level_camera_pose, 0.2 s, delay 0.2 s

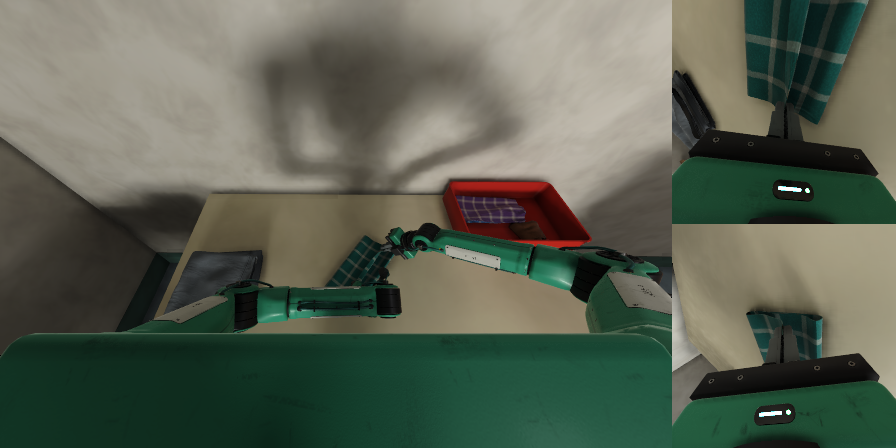R 189 776 438, -44 84 30, 67 54 -51, 2. L 42 778 243, -43 85 29, 67 52 -52, 2. Base. Head 0 54. Camera 817, 0 82 58, 100 0 0
R547694359456584530567554449002 L510694311457585529567552448002 B500500500 E500500

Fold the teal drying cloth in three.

R549694358459587528569550448033 L513695309460587527569549447034 E499500
